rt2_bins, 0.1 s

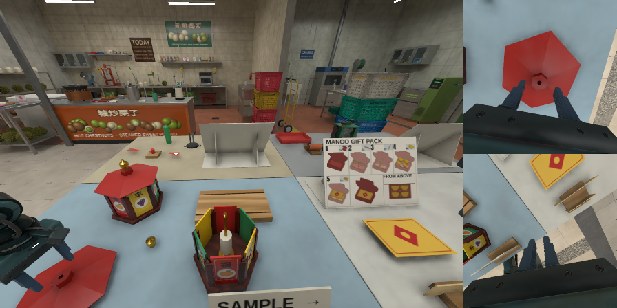R 270 -423 317, 0 0 -100, -39 -92 0, 16. L 337 427 90, -1 0 -100, -97 24 0, 56. Base. Camera 120 -5 527, 87 -4 -48, -5 -100 0

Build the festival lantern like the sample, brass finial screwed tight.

0 128 128 128 128 128 128 218 129 128 120 129 128 128 144 128 128 128
